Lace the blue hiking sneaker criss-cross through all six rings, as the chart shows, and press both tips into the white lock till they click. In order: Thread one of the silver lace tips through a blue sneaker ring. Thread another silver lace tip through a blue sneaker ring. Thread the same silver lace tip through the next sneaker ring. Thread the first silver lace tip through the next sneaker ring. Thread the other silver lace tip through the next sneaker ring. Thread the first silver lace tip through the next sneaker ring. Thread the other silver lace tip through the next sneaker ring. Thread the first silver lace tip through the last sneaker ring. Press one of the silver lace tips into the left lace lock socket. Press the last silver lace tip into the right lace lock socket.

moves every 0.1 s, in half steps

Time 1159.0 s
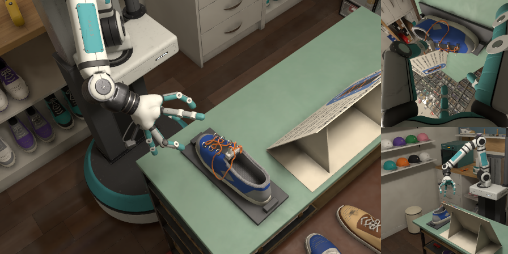C555 R479731414576564495506499600116t500434647i613463629m539553647r461553647l387463629e416636501

Rt500489500m507509500r493509500
Rt500488500m507509500r493509500
Rt500490500m507509499r493509499
Rt500489499m507509499r493509499
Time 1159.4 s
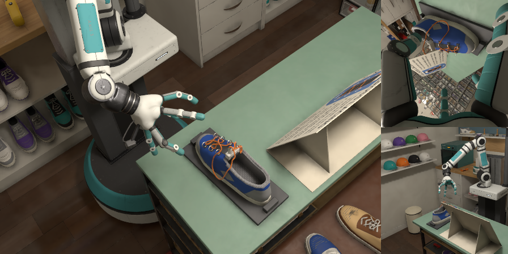C555 R479731414576564496506499600145t500419647i613463629m547565647r453565647l387463629e416636501

Rt500493500m506508499r494508499
hold
Rt500497500
hold
hold
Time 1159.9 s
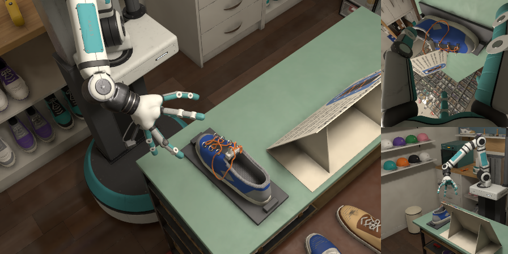C555 R479731414576564496506499600158t500411647i613463629m553573646r447573646l387463629e416636501

R492494498
R482486493500498500500
R463474486500498502500
R447462479500496502500
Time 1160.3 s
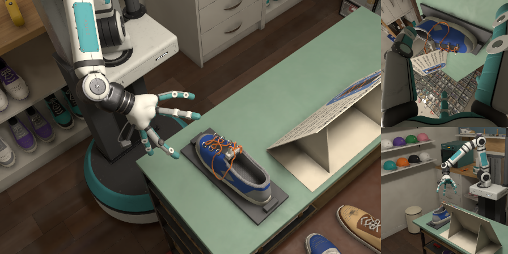C555 R476729413576565496506499600158t500410646i613463629m553573646r447573646l387463629e415636502

R439454473500494502500
R437456473500494504500
R449464479500496504500
R467476486
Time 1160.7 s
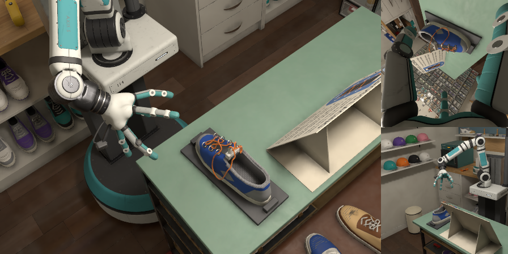C555 R462719407575567499502500600158t500410646i613463629m553573646r447573646l387463629e414636501

R484488493
R494496498
hold
hold
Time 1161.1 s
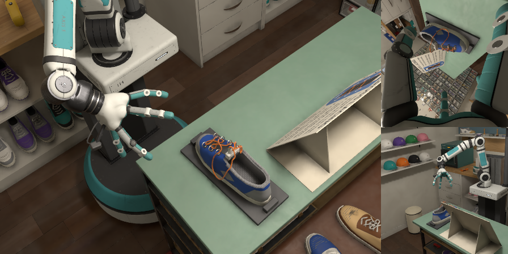C555 R460717406574567499502499600158t500410646i613463629m553573646r447573646l387463629e414637500

hold
hold
hold
hold
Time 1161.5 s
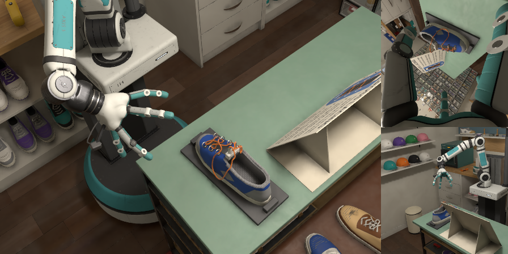C555 R460717406574567499502500600158t500410646i613463629m553573646r447573646l387463629e414637500

hold
hold
hold
hold
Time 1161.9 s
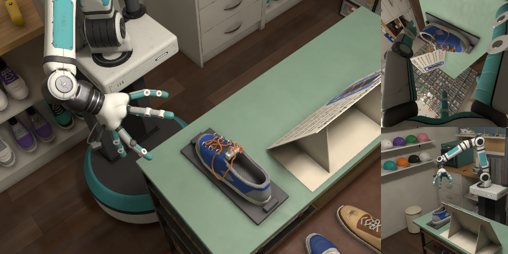C555 R460717406574567499502500600158t500410646i613463629m553573646r447573646l387463629e414637500

done
